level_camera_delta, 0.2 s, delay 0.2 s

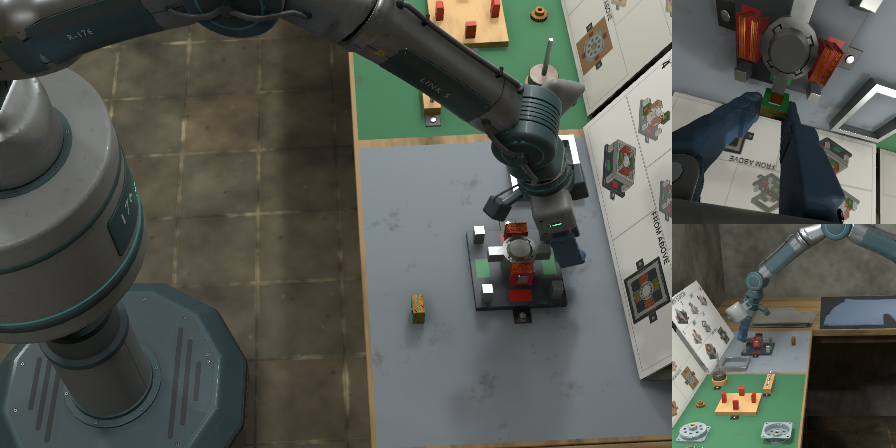R 271 1122 718, 34 94 0, -3 1 100, 28. Base. Camera 1184, -3 83 55, 100 4 0

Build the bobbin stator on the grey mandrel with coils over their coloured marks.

R500510500500499500473 B500500500
